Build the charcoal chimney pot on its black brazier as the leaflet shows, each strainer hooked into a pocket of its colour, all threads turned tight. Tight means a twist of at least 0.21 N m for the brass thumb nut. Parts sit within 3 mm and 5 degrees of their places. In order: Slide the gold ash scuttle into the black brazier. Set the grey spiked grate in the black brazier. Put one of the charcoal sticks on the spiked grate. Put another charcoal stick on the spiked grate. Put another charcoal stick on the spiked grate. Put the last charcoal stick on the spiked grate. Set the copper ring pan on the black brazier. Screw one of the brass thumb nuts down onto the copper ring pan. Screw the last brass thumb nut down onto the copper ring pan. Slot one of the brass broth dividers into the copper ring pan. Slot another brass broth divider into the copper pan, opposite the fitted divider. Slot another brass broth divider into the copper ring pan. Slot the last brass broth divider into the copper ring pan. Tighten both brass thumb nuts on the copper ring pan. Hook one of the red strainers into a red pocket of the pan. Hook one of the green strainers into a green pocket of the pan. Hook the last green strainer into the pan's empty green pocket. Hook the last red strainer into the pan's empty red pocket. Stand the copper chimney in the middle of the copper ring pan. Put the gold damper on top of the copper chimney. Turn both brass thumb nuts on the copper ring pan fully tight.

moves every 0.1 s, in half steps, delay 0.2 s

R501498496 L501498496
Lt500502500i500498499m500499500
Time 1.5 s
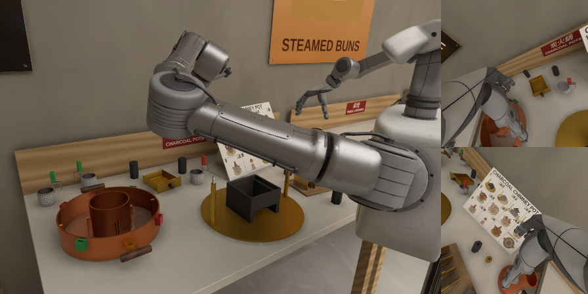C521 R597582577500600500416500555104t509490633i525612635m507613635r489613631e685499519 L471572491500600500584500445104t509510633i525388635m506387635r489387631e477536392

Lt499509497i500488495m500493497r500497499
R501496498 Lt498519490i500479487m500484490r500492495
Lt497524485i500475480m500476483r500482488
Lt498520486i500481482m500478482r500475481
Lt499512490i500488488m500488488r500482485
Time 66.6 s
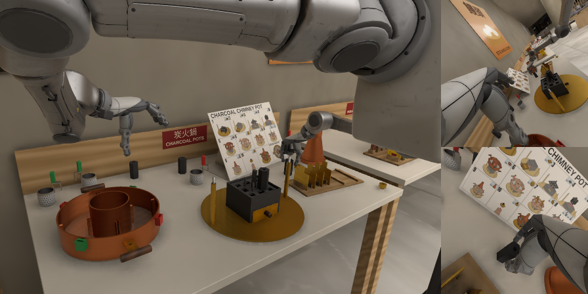C521 R576633567501600500429500571029t514520634i516582635m506547580r489543571e656579489 L450569444525590535447543427104t508515630i525383632m507382633r489382629e449496338

Rt500503500i500496500
Rt501504500i500495500
Ri500495500
Rt501504500i500495500
Ri500495500
Rt501503500i500495500
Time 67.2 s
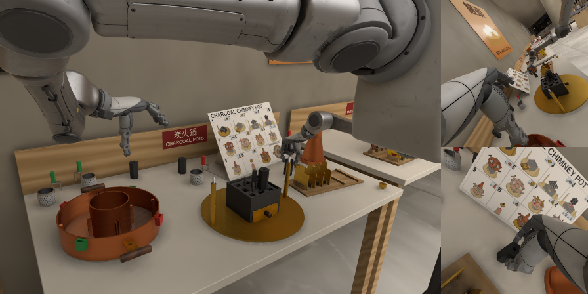C521 R576633567501600500429500571023t514523634i516578636m506547580r489543571e656579489 L450569444525590535447543427104t508515630i525383632m507382633r489382629e449496338

Rt501503501i500494500
Ri500494500
Rt501504500i500499499
Rt500505498i500494498
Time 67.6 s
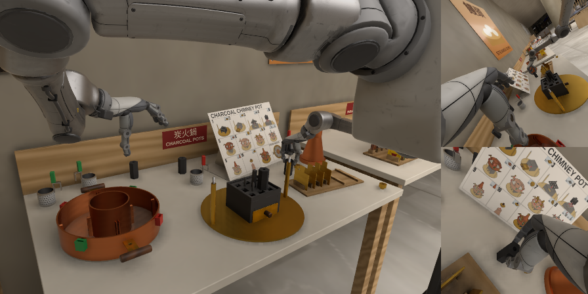C521 R576633567501600500429500571017t515526634i516573636m506547580r489543571e656579489 L450569444525590535447543427104t508515630i525383632m507382633r489382629e449496338

Rt501515496i502485496m500501498r500500497
Rt502523493i504475492m500500496
Rt502525492i504475491r500500497
Rt502526492m500500497r500500497
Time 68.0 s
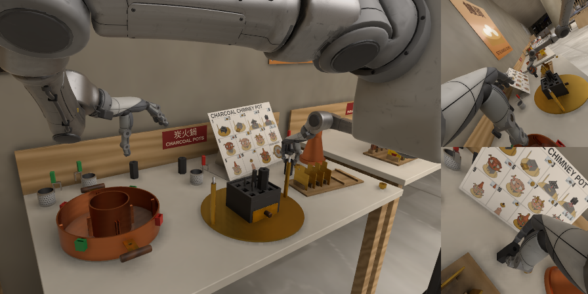C521 R576633567501600500429500571016t515528634i516571635m507547579r489543571e656579489 L450569444525590535447543427104t508515630i525383632m507382633r489382629e449496338

R501486498500496500500t502526492i503476491m500500497r500500497
R501464496500492500500t502526492m500500497r500500497
R496438492499484502500t502526492m500500497r500501497
R492418484499474502500t502526492m500500497r500501497
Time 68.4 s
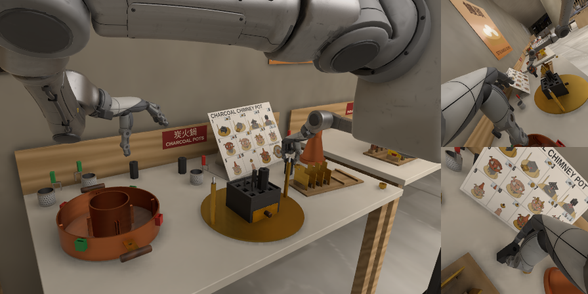C521 R576632567501600500428501570015t515528634i516570635m507547575r489544566e656578490 L450569444525590535447543427104t508515630i525383632m507382633r489382629e449496338

R487406475500466500500t502526492m500500497r500501497
R478404463500462500500t502526492m500500497r500501497
R470408451499460502500t502526492m500501497
R463418443497460500500t502526492r500501499
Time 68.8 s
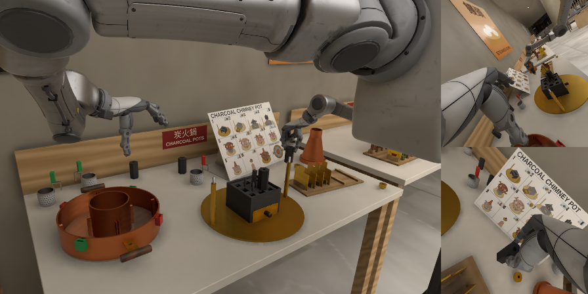C521 R574616564501600501418500557015t515528634i516570635m507547571r489545563e660574494 L450569444525590535447543427104t508515630i525383632m507382633r489382629e449496338

R458428434497460500500t502526492r500502499
R454434426497460500500t502526492m500501499
R452446422497460500500t502526492
R447454418500460500500t502526492
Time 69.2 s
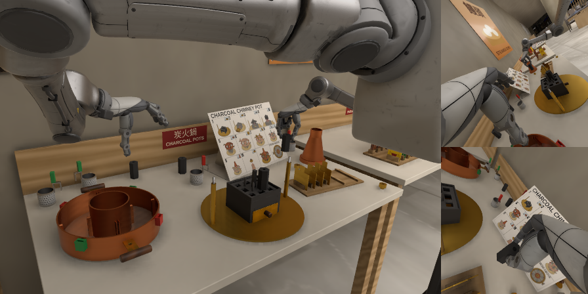C521 R565597550500600501404500527015t515528634i516570635m507548568r489546560e659569499 L450569444525590535447543427104t508515630i525383632m507382633r489382629e449496338

R445462414499460502500t502526492
R445472411497462500500t502526492
R443478410497462500500t502526492
R443486410497460500500t502526492
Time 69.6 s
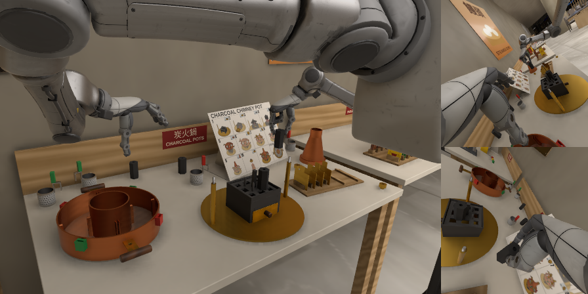C521 R556589536500600501400500503016t515528634i516570635m507549567r489547560e653568503 L450569444525590535447543427104t508515630i525383632m507382633r489382629e449496338

R443490410499460502500t501526492
R443496410499460502500t501526492
R445498411498462499500t501526492
R445502411498462499500t501526492
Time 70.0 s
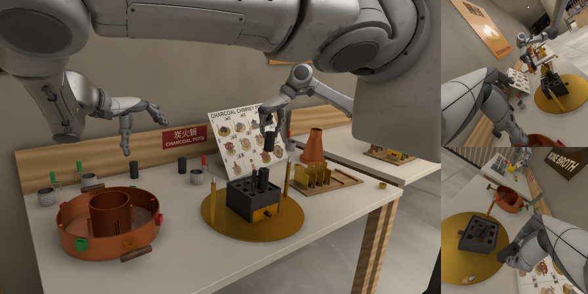C521 R542586514500600501404500471016t515528634i516570635m507549567r489547560e642568504 L450569444525590535447543427104t508515630i525383632m507382633r489382629e449496338

R455512424499466502500t501526492
R471528447499476502500t501526492
R487540472499486502500t501526492
R497546490t501526492
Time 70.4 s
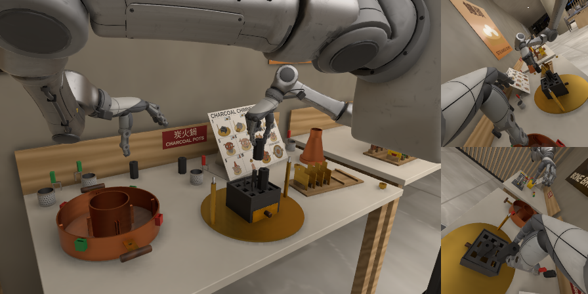C521 R530589497501600501415501447016t515528634i516570635m507549567r489547560e629569503 L450569444525590535447543427104t508515630i525383632m507382633r489382629e449496338

R502544497t501526492
R503530500t501526492
R503518500t501526492
R503508500t501526492
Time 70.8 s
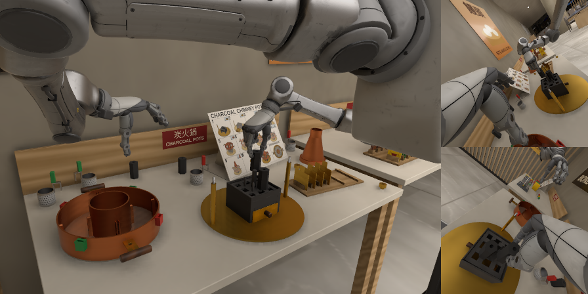C521 R529597495500600500417500444016t515528634i516570635m507549567r489547560e628572499 L450569444525590535447543427104t508515630i525383632m507382633r489382629e449496338

Rt501526492
Rt501526492
R503498500t501526492
Rt501526492
Rt501526492
R504500498t501526492
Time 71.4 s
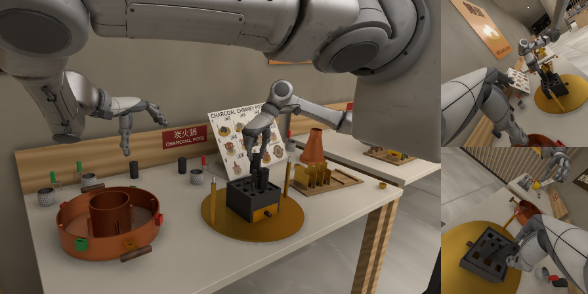C521 R529600495500600500417500444016t515528634i516570635m507549567r489547560e628573499 L450569444525590535447543427104t508515630i525383632m507382633r489382629e449496338

R504504495t501526492
R504508495t501526492
R504510498t501526492
R503510500t501526492
R503510500t501526492
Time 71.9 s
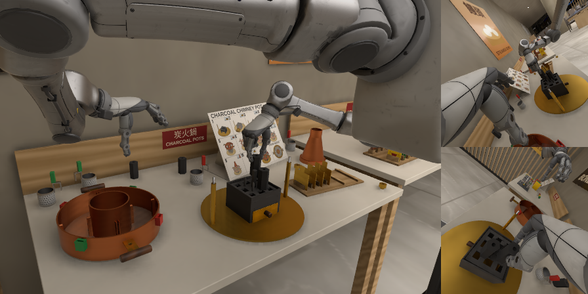C521 R529601495500600500417500444016t515528634i516570635m507549567r489547560e629573498 L450569444525590535447543427104t508515630i525383632m507382633r489382629e449496338

R503510500t500526492
R503510500t500526492
R503508500t500526492
R503508500500500500500t500526491
